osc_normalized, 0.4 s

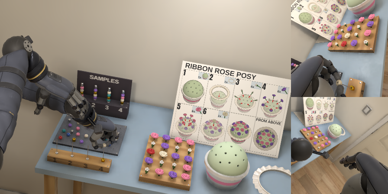R 502 -127 363, 0 0 -100, 100 0 0, 96, tips 15 -12 123, 21 106 124, 4 106 125, -13 107 122, -28 104 102. L 659 32 91, 0 0 -100, -90 -43 0, 3, tips 17 -33 106, 18 -59 108, 7 -44 68, -10 -41 61, -21 -40 55. Camera 459 -1225 1162, 21 81 -56, 98 -17 11

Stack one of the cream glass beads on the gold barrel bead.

[0.000, 0.000, 0.000, 0.000, 0.000, 0.000, -1.00, 0.000, 0.000, 0.000, 0.000, 0.000, 0.000, 0.000, 0.000, 0.000, 0.000, 0.000, 0.000, 0.000, 0.000, 0.000, -0.001, -0.004, -0.020, 0.000, 0.000, 0.000, 1.00, 0.000, 0.000, 0.000, 0.000, 0.000, 0.000, 0.000, 0.000, 0.000, 0.000, 0.000, 0.000, 0.000, 0.000, 0.000]
